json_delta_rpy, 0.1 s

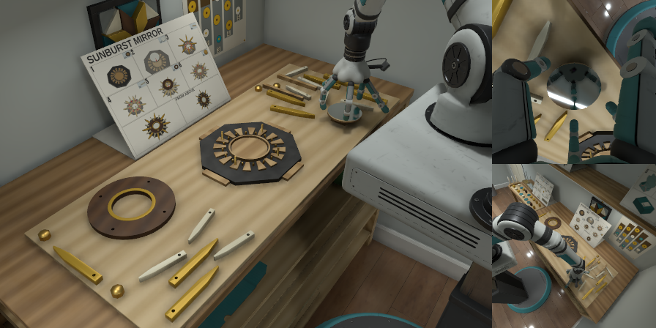R 480 -338 70, 0 0 -100, 4 100 0, 122, tips 0 -69 146, 111 -36 131, 40 56 147, -41 56 147, -110 -36 132. Base. Camera -91 704 743, 54 -57 -62, -72 -69 1

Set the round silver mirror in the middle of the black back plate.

{"arm": {"position": {"x": -0.6, "y": 0.0, "z": -6.6}}}
